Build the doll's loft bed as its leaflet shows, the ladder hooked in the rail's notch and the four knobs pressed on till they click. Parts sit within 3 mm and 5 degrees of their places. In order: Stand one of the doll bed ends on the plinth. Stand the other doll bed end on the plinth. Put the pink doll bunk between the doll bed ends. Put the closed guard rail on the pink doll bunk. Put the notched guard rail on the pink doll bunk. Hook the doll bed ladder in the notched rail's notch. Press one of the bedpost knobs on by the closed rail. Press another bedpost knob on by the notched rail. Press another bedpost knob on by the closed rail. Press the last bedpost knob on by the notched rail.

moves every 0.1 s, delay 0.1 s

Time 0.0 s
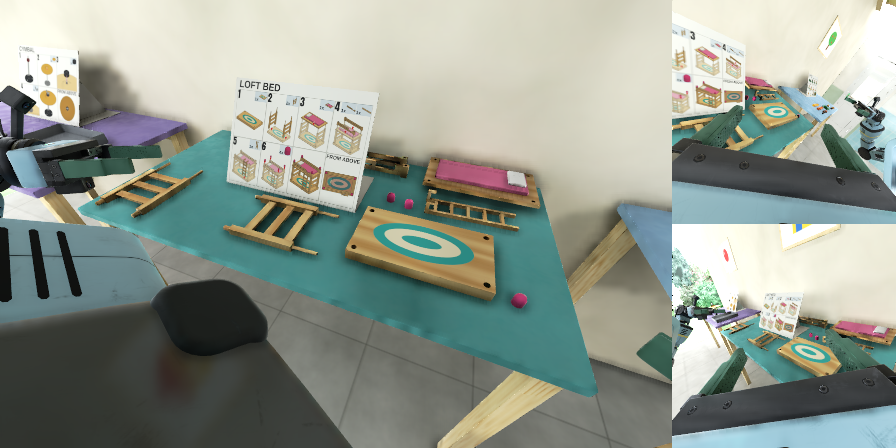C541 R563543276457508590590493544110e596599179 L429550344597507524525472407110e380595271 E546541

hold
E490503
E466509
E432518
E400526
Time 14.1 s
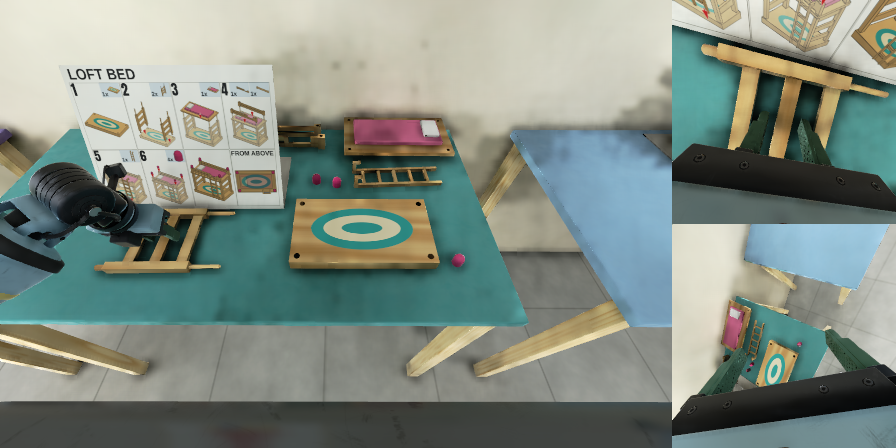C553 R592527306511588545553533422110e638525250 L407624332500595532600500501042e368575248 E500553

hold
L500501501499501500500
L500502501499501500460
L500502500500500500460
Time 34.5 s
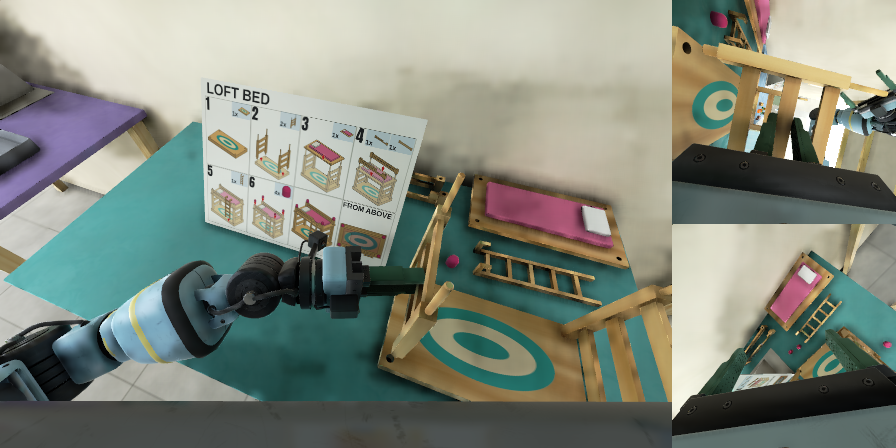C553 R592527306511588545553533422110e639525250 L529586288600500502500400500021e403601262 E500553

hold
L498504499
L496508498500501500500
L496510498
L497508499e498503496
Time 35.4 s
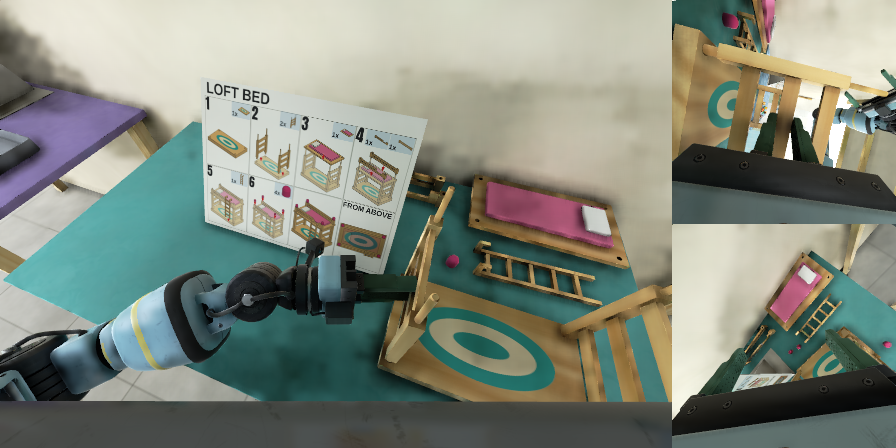C553 R592527306511588545553533422110e638525250 L528591287600500502500400500021e402603259 E500553

Le500501499
hold
hold
L500506500
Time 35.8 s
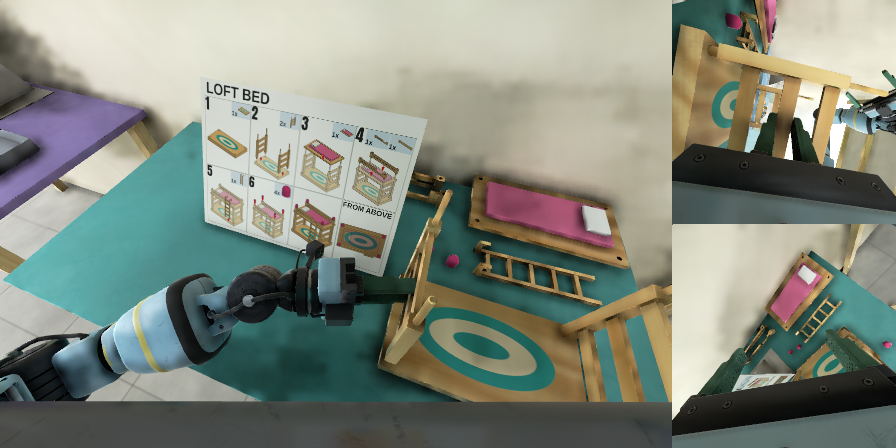C553 R592527306511588545553533422110e638525250 L528592287600500502500400500021e402603258 E500553

L500511500
L500510500
L500506500
hold
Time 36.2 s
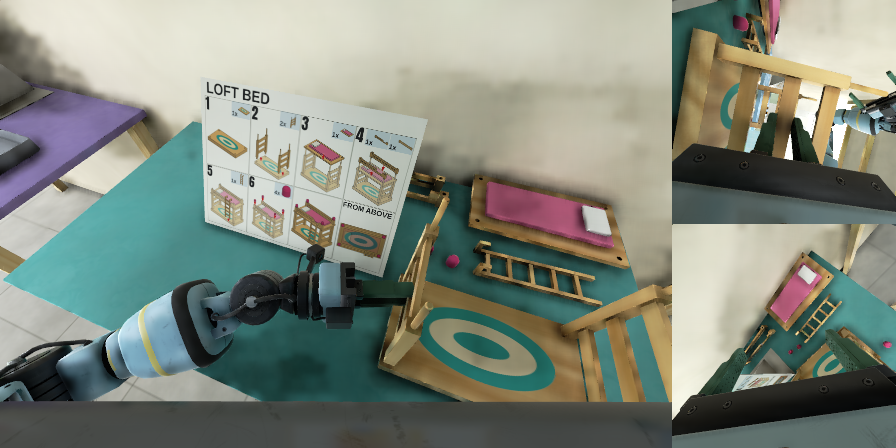C553 R592527306511588545553533422110e638525250 L528595288600500502500400500021e403605256 E500553

hold
L500502500500500500519
L500501501
L500499501
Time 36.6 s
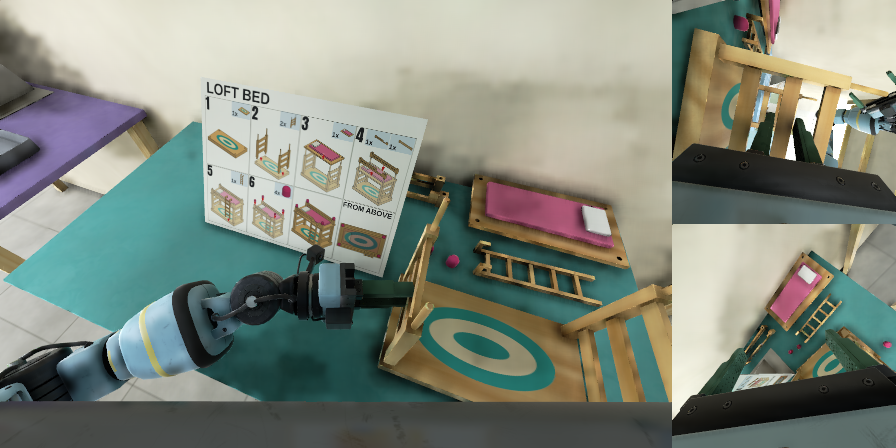C553 R592527306511588545553533422110e638525250 L528596288600500502500400500040e403605256 E500553

hold
hold
hold
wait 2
R500504505498502500500 L491500500
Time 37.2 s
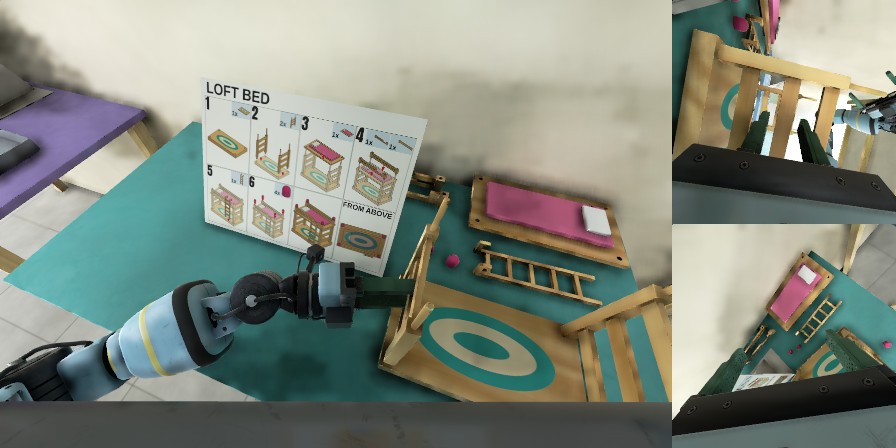C553 R592527306511588545553533422110e638525250 L528595288600500502500400500040e403605256 E500553

R500510511496504500500 L482500500
R500517516492506499500e493494511 L474500500
R501522519488508497500e491489513 L471500500501500502500
R502524517484510495500e488481514 L470502501503501506500
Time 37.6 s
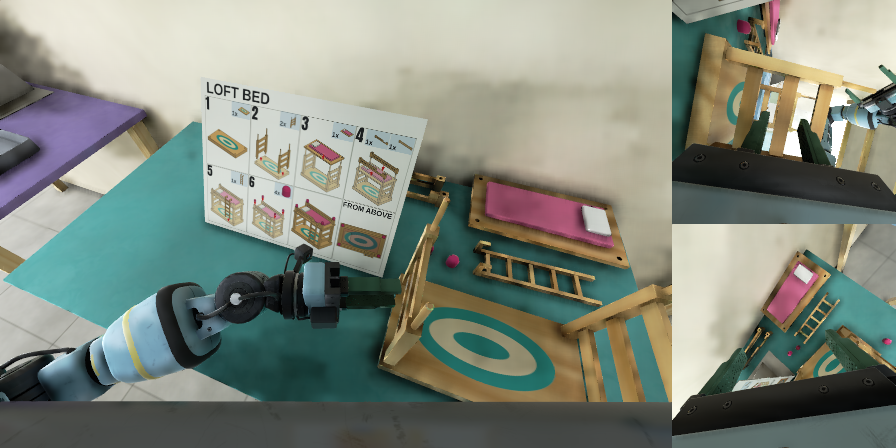C553 R592532311515592536548525416110e636523255 L519595288600500502500400500040e395603251 E500553

R503526513481511494500e486478514 L472502503505502510500
R504527511480511493500e482476516 L470503505508503515500
R505530511478512493500e478479521 L465504506510504519500
R507534514480513493500e477486524 L462504507511505522500
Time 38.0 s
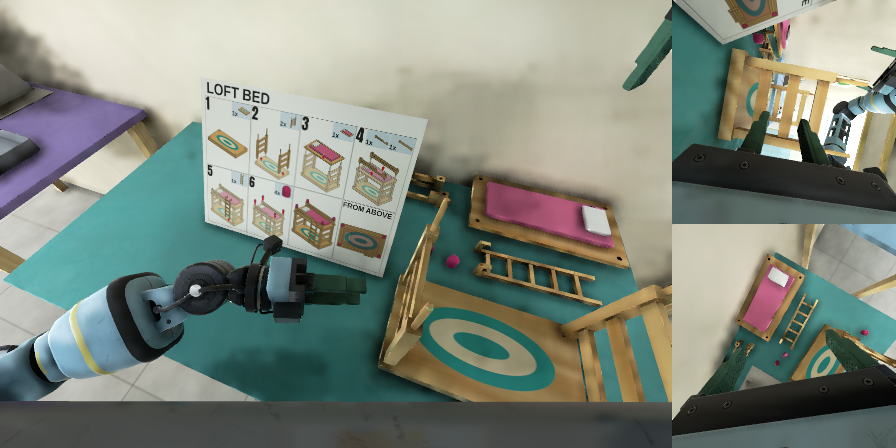C553 R594544317528596506534496406110e628514262 L506596289598518500518402490040e383591254 E500553

R508538517484514494500e479499526 L460505509511505523500
R511543519490515495500e483504522 L460505509511504523500
R513547520496515496500e488508517 L460504508511504523500
R515547521503515497500e494513513 L459503508511505524500
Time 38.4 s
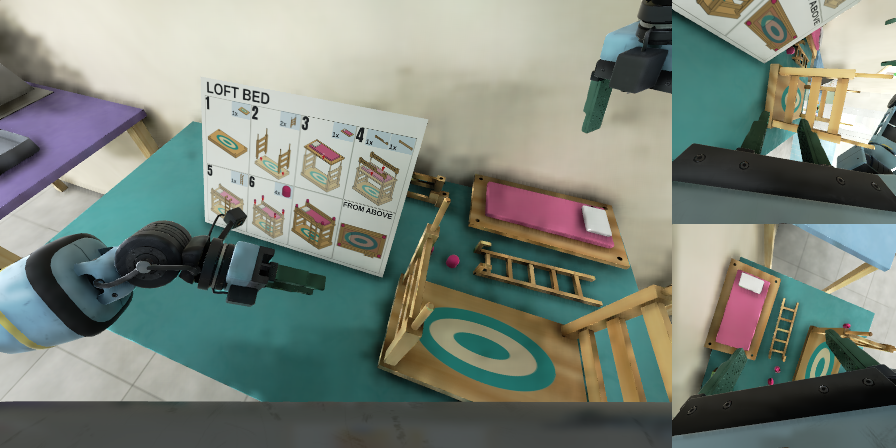C553 R597558323534592480515474405110e621513270 L491598292589546499544414475040e375579256 E500553

R516548522507514497500 L459504508511505524500
R517548523509513497500 L459503509512504523500
R516549523510513498500 L458503509512504523500
R516548522510514498500 L457502510511505523500
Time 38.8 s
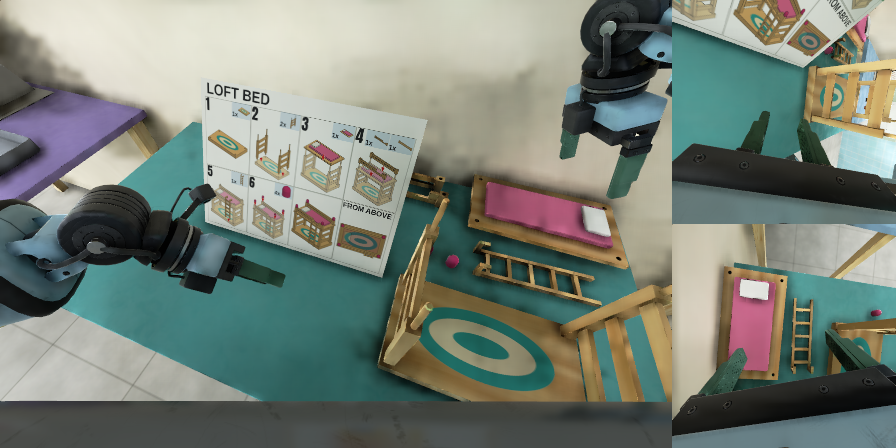C553 R605582334534592480490482402110e619523276 L471600296565576505570443457040e369566255 E500553

R516547522510513498500 L458502510511505523500
R514541520509511498500 L458502510511504524500
R512534517507510499500 L457501510511504524500e494484498
R508525513506507499500 L457500510511504523500
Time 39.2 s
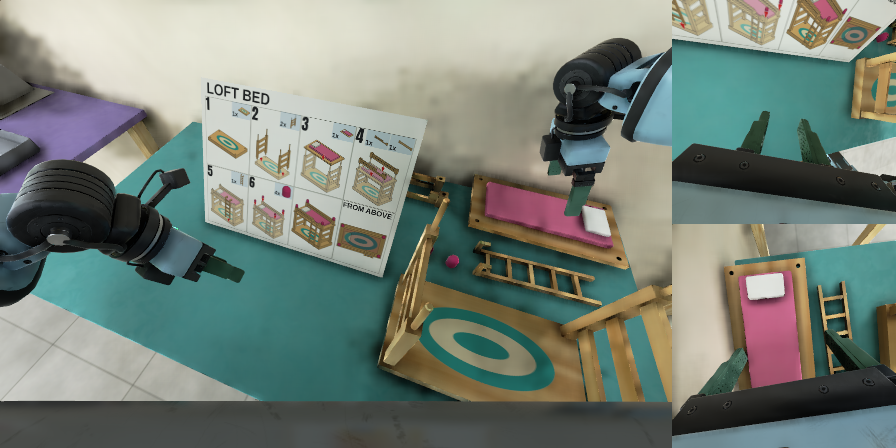C553 R611600342533593485472495404110e617532280 L453601300536592516581478445040e366559254 E500553

R505517508504504499500 L458500510511504522500
R503509504503502500500 L463500508509504520500
R502505503502502500500 L470499507508503517500
L478499505506502512500
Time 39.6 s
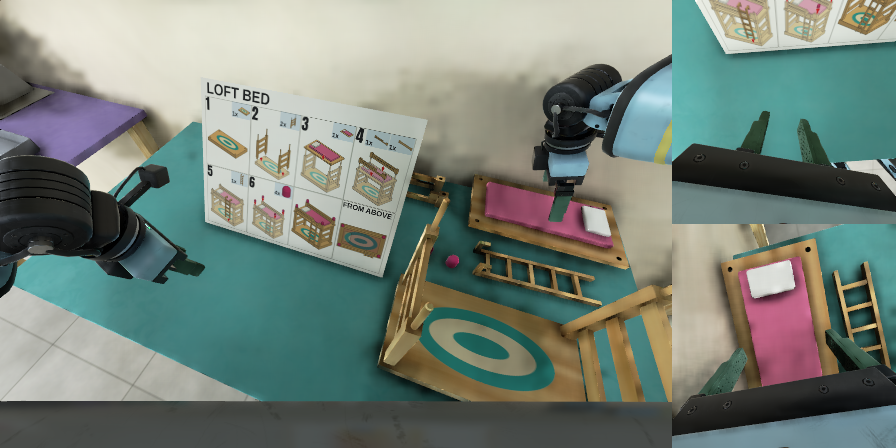C553 R613607345533593487466499406110e616534281 L438601303511596528579508440040e364556252 E500553

L486499504504501508500
L492500502502501505500
L496500501501501503500
L498500500
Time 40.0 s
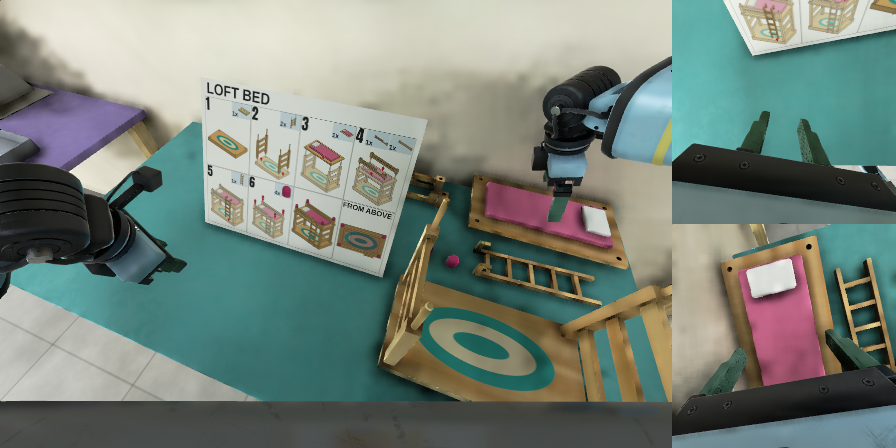C553 R613607346533594488465500406110e616535281 L430601305498594534576524439040e363555251 E500553

hold
hold
R503503497502500499500
R506506495505500498500
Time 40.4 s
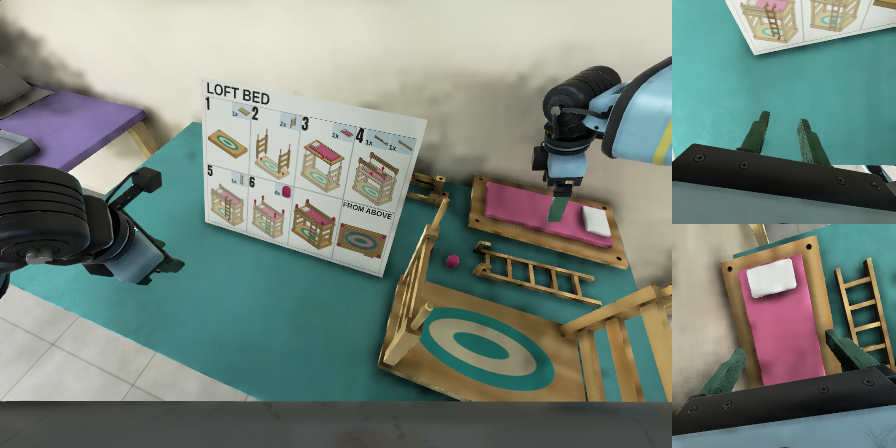C553 R614608345534593489465501406110e617535281 L430601305498594534575524439040e363555251 E500553

R508508494506500497500
R507510494505500497500
R504512496
R502513500501500500500
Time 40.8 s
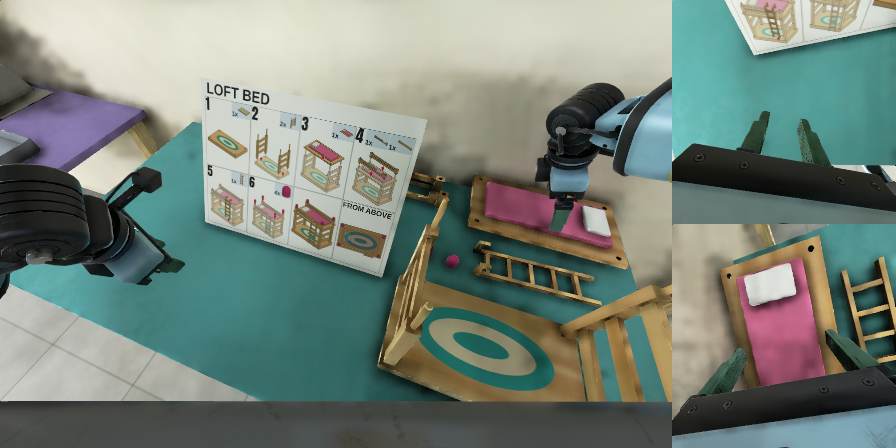C553 R617612343537593495465509407110e621536277 L430601305498594534575524439040e363555251 E500553

R501509503
R501505504
R501502504499500500500
R501503503497500501500
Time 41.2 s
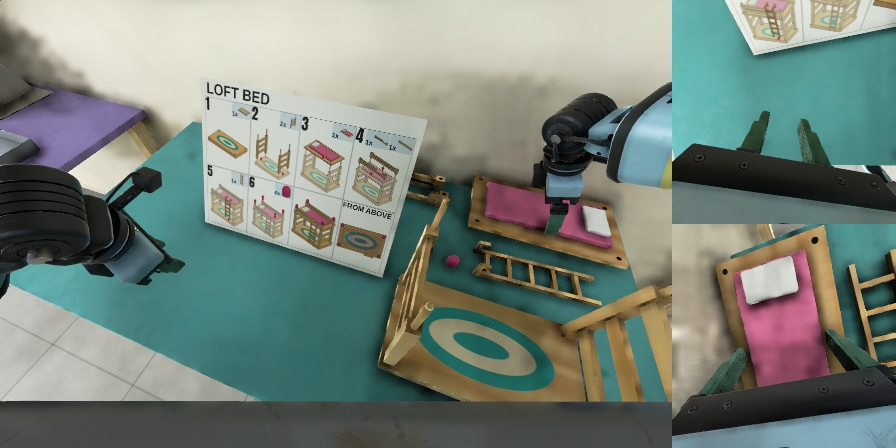C553 R617615345537593495465509407110e619537278 L430601305498594534575524439040e363555251 E500553

R500503502496500502500
R500503501496500502500
R501503501497500501500
R501504501497500501500
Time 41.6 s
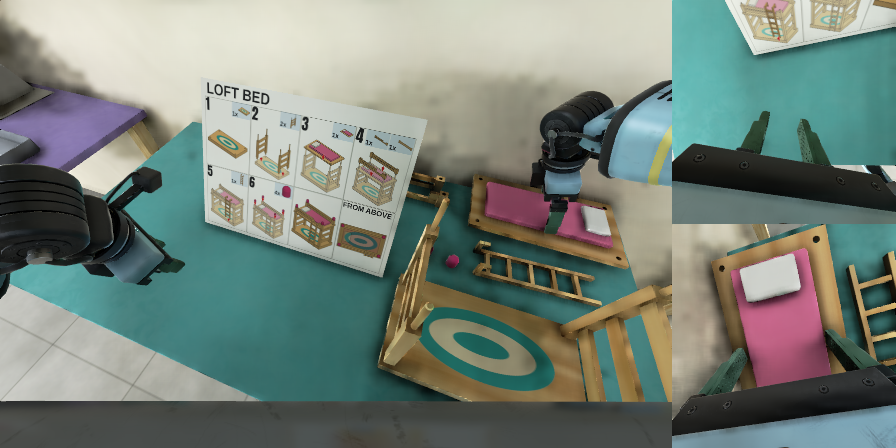C553 R617616345534593489465502406110e617539281 L430601305498594534575524439040e363555251 E500553

R500503501497500501500
R500502501
R501501501
hold
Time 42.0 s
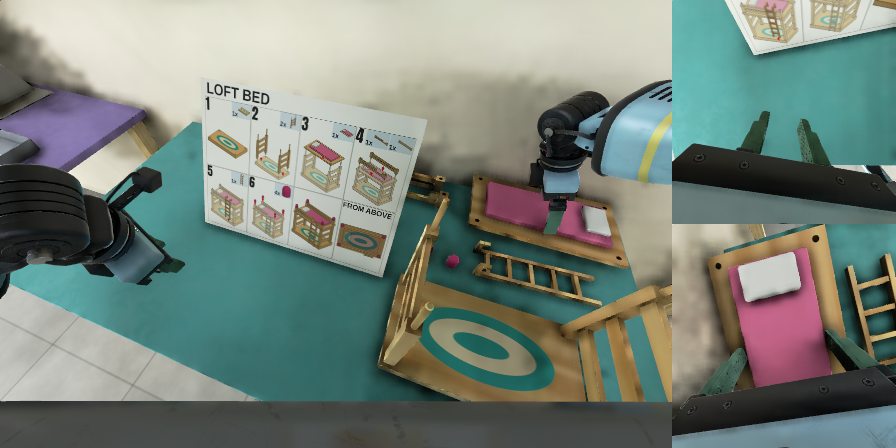C553 R617617345533593486465499406110e616540282 L430601305498594534575524439040e363555251 E500553

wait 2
R501501501500500500460
R501501502501500500460
R500501502501500499460
R500501502501500499490
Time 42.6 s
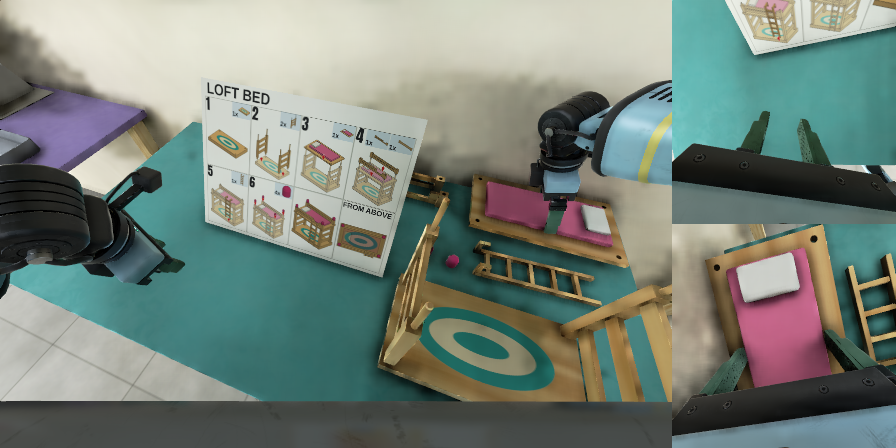C553 R617617345534593486465499406107e615540282 L430601305498594534575524439040e363555251 E500553

R500501502501500500490
R500501502501500500490
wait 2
R500493501
R500485501501499500500
R496476497501495500500
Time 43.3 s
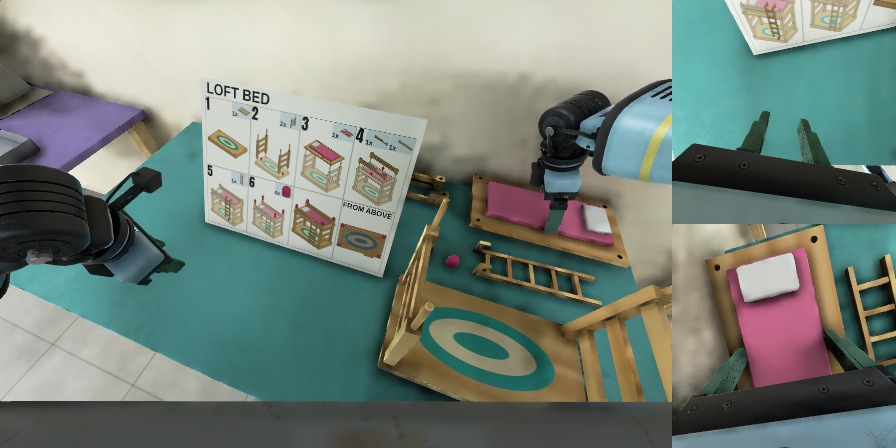C553 R617615345533593486465499406107e616539281 L430601305498594534575524439040e363555251 E500553

R492471493502491500500
R486467488502486501500
R482464485502481502500
R480461483502479502500
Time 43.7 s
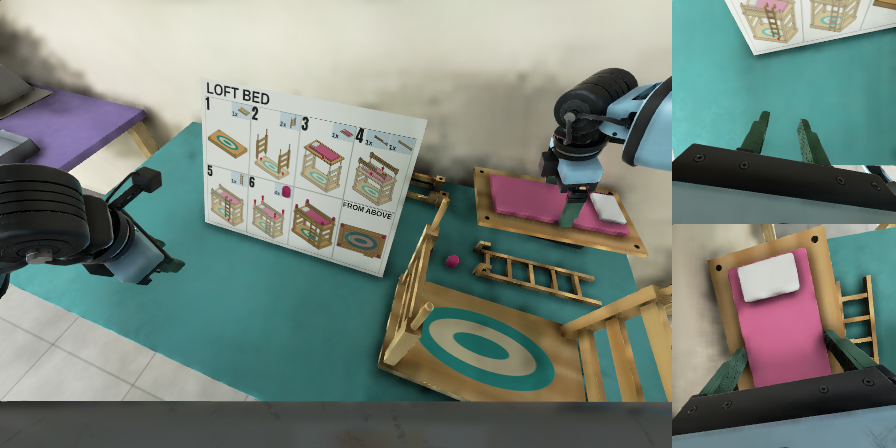C553 R613604341533594493480500402107e621534276 L430601305498594534575524439040e363555251 E500553

R479461482503479502500e517480476
R479461481503478503500
R479462481502478503500
R479462480502479502500 L500500500
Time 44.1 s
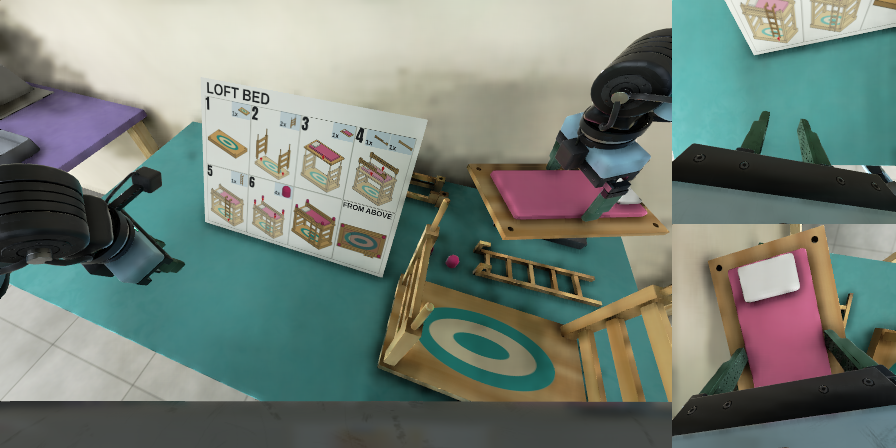C553 R604586333529595509515505401107e630525264 L430601305498594534575524439040e363555251 E500553

R478462480502480502500
R478461480502480502500
R478461481502479503500
R479462480502479503500e506491484
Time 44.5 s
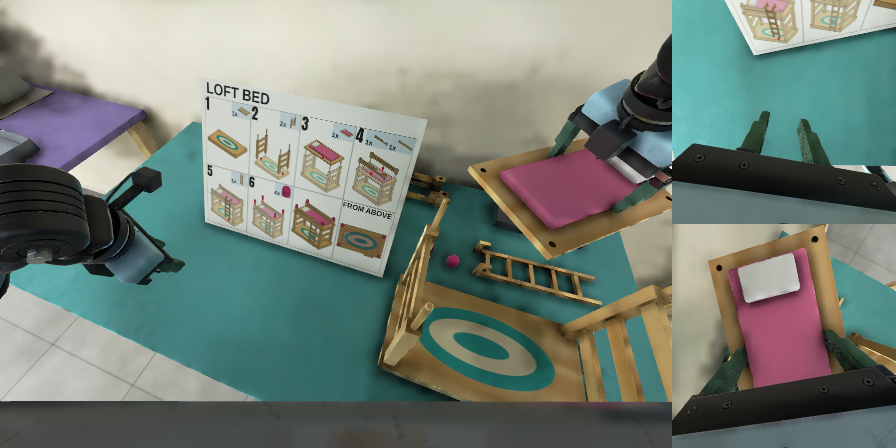C553 R594570324521596520544509411107e635522256 L430601305498594534575524439040e363555251 E500553

R478462480502479502500
R478462480502478502500e504497490
R478463481502478502500
R479466482502477502500
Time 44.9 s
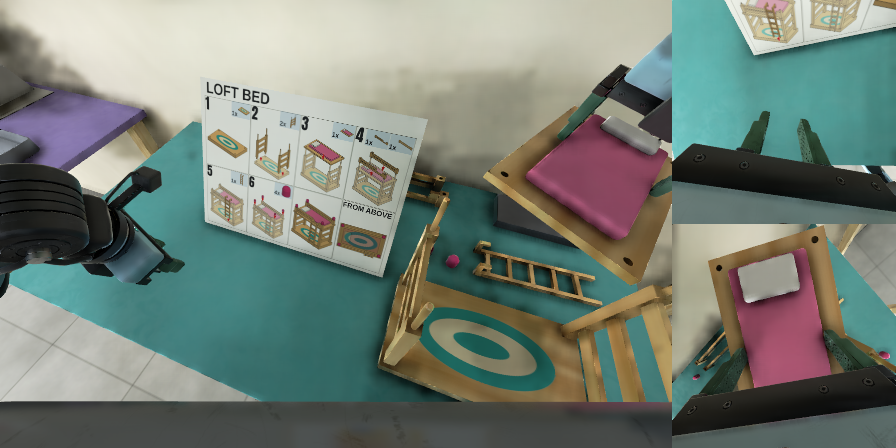C553 R585555316510596528570513430107e636520251 L430601305498594534575524439040e363555251 E500553

R478467484503476501500e501498497
R478471486503475501500
R479475487503473501500
R480478489503472500500
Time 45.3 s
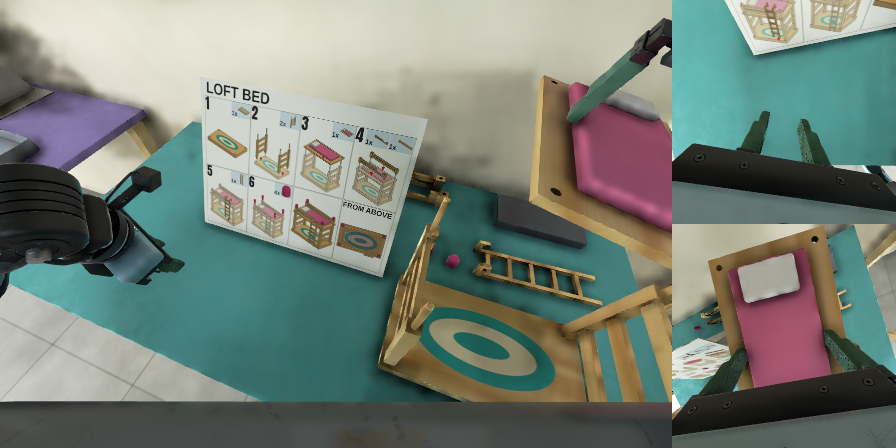C553 R576543310496594533591517462107e637519250 L430601305498594534575524439040e363555251 E500553

R481481491503472499500
R481485494503471498500
R482488496503470498500
R483492498503470498500
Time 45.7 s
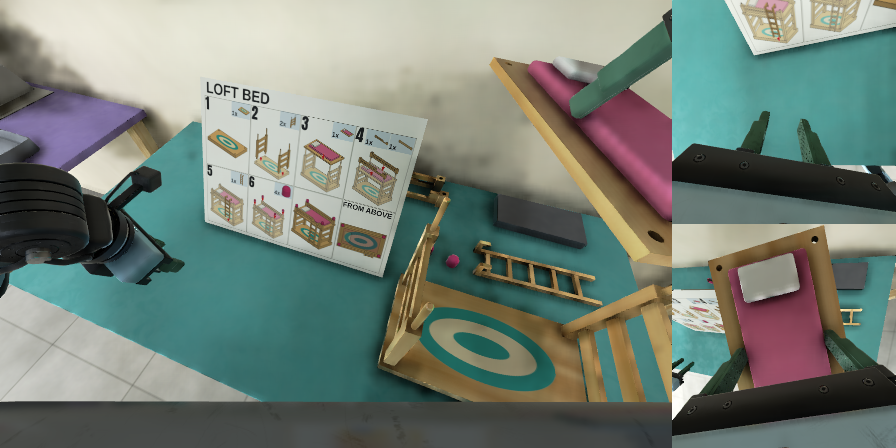C553 R568536307484593532599516505107e636518251 L430601305498594534575524439040e363555251 E500553

R485496499503470497500e497498505
R486499501503469497500e497498505
R486501502504469497500
R487502503504470497500
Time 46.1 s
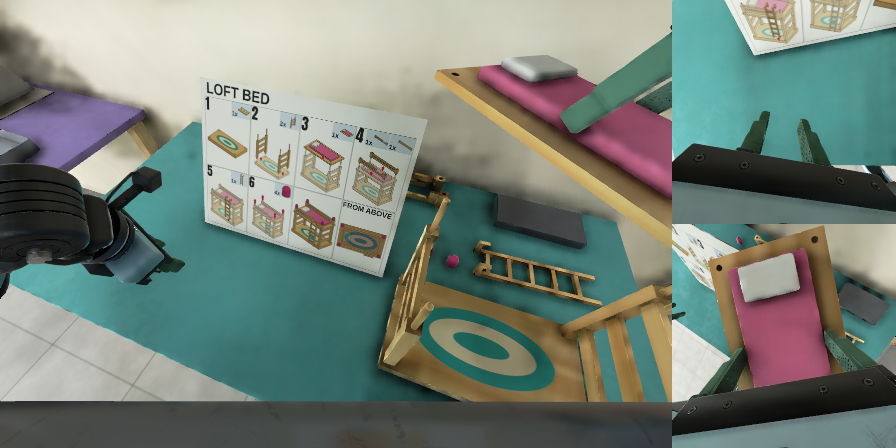C553 R562536307473593527586510550107e635518254 L430601305498594534575524439040e363555251 E500553

R488502503504470496500
R488502503504471496500
R488503502504472497500
R490502502503476498500
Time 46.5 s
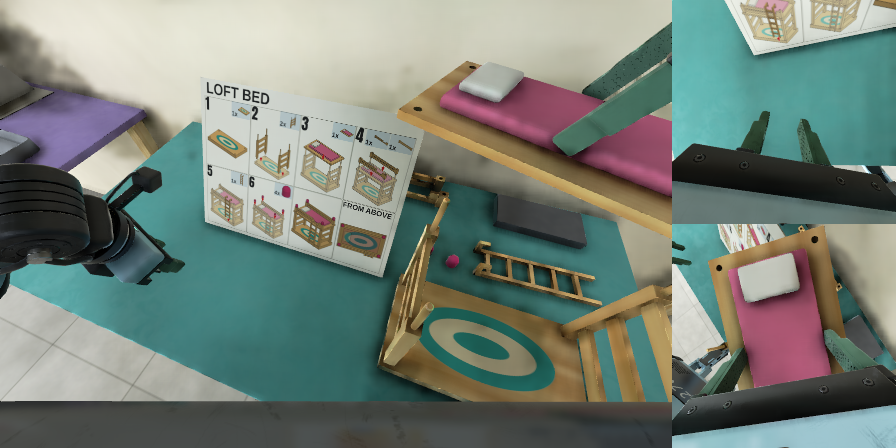C553 R557538308469593520561504579107e633519258 L430601305498594534575524439040e363555251 E500553

R493501502503481498500e495499507
R495500501502487498500e496496504
R496499500501492499500
R498499500501495500500
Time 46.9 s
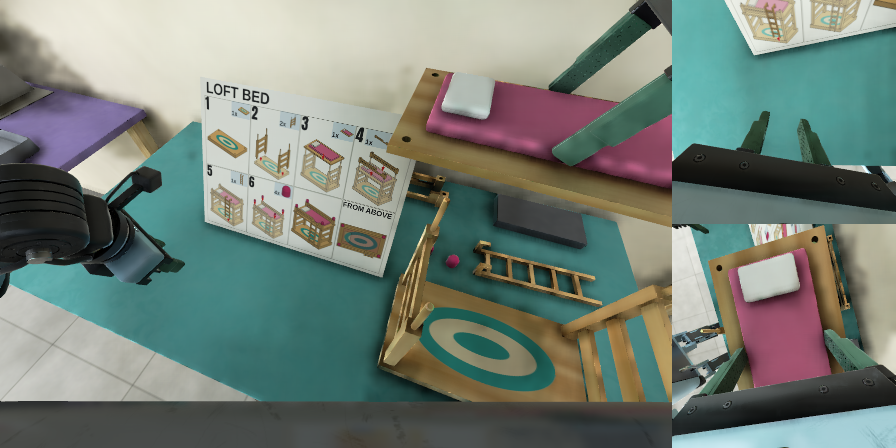C553 R554539309467593514538499592107e630519261 L430601305498594534575524439040e363555251 E500553

R500499500501497500500
hold
hold
hold
B496499500
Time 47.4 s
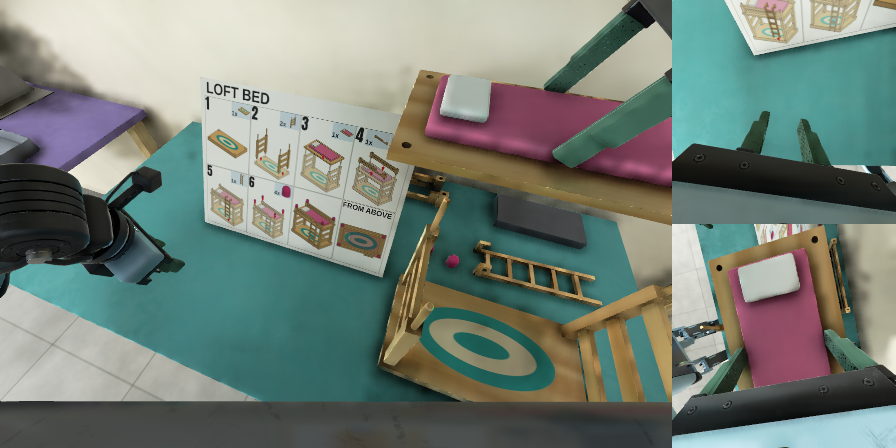C553 R554539309467593514535498594107e630519262 L430601305498594534575524439040e363555251 E500553

B484498500
R500498498500500500500 B469496500
B455494500
B447492500
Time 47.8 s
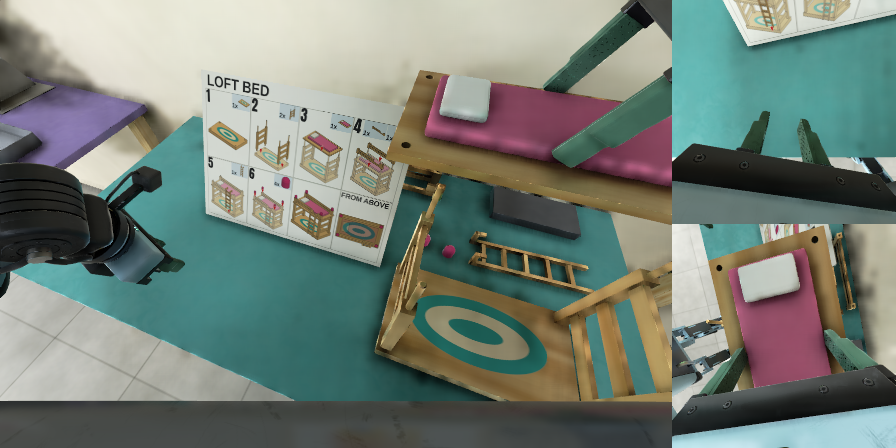C553 R554539309467593513535499594107e630519261 L430601305498594534575524439040e364555250 E500553

B447492499
B453493499
B464495500
B479497501
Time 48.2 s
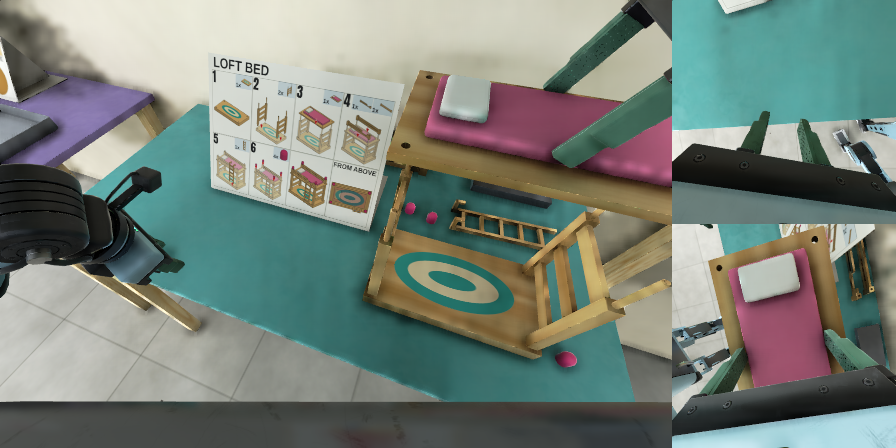C553 R554539309467593514535498594107e630519263 L430600305498594534575524439040e363555252 E500553

hold
hold
hold
hold
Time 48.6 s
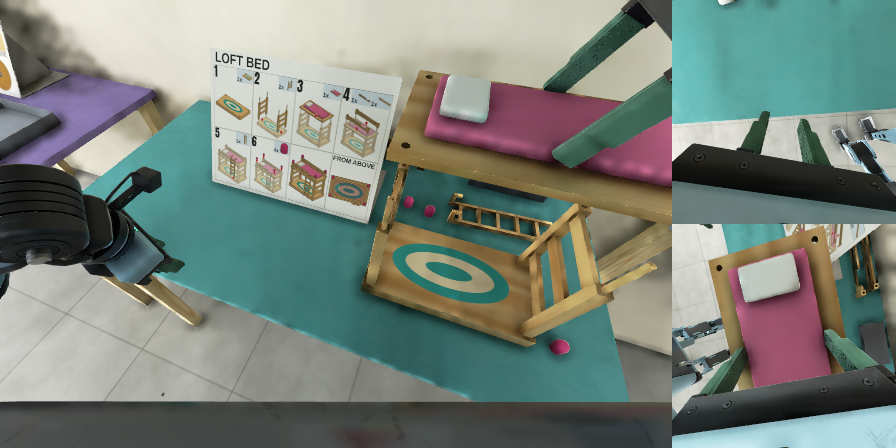C553 R554539309467593513535499594107e630519261 L430601305498594534575524439040e363555250 E500553

hold
hold
hold
R502497495497499501500
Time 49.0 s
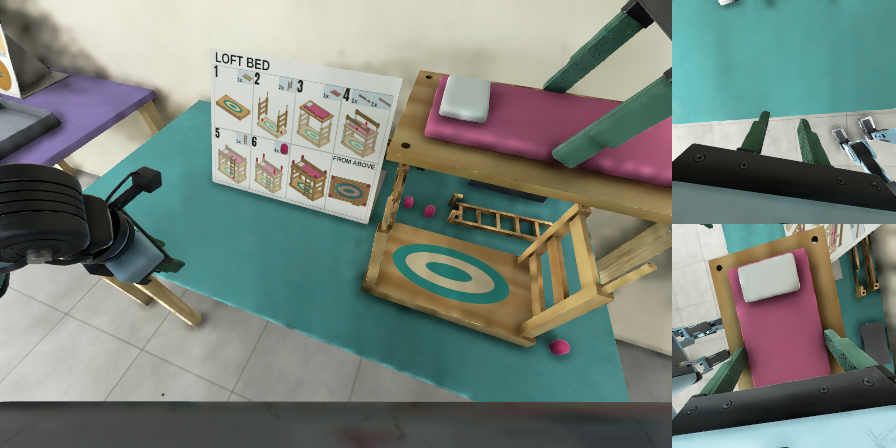C553 R554539309467593514535499594107e630519262 L430601305498594534575524439040e363555251 E500553

R503497489495499503500
R503507493
R501520501500500500500
R498526507502500498500
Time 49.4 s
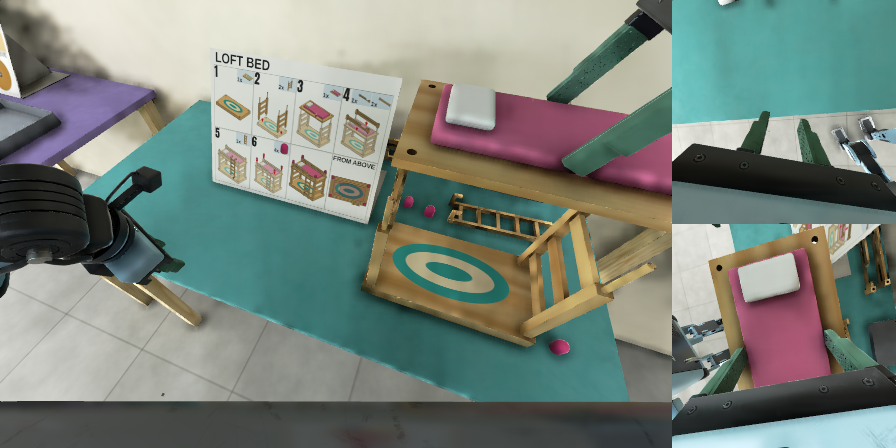C553 R555541307464593509534504594107e631520261 L430601305498594534575524439040e363555251 E500553

R497525509503501498500
R498520505
R500515501
R501509500
